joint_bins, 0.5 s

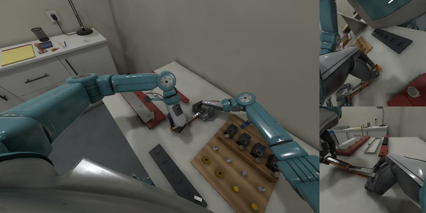R joints 59 22 -49 61 101 -73 -23, 518 -63 -3, -57 42 -71, 60 80 0, 9, tips 19 30 106, 19 63 107, 7 45 63. L joints 76 27 -78 100 100 -75 -60, 395 30 38, -1 1 -100, 60 80 0, 3, tips 15 -35 124, 15 -61 125, 6 -44 67. Torso joints 223. Base. Camera 173 24 487, 56 20 -80, 33 -94 0

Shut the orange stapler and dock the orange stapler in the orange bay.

128 128 128 128 128 128 128 0 128 128 128 128 128 128 128 128 128 145 101 131 85 153 93 136 0 128 128 128 128 128 128 128 128 126 128 128 128 128
